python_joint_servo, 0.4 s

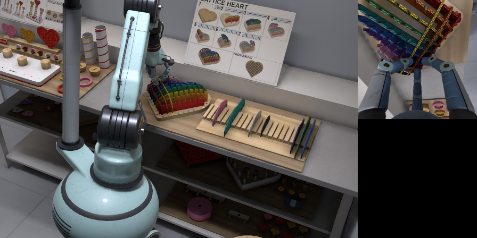R joints -46 31 95 -17 47 -104, 368 369 890, 8 -4 -100, -94 33 -9, 22, tips 0 -19 147, 16 10 147, -16 10 147. Torso joints 231. Base. Camera -546 -914 1906, 49 62 -61, 78 -62 0
arm.servo_j([-0.805, 0.541, 1.655, -0.289, 0.824, -1.814])
arm.gripper.move(0.022)
arm.move_thumb(0.000, -0.019, 0.147)
arm.move_index(0.016, 0.010, 0.147)
arm.move_middle(-0.016, 0.010, 0.147)
torso.move(0.231)
base.move(0.000, 0.000, 0.000)

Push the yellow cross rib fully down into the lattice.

arm.servo_j([-0.800, 0.562, 1.658, -0.293, 0.800, -1.810])
arm.move_index(0.017, 0.010, 0.147)
arm.move_middle(-0.017, 0.010, 0.147)
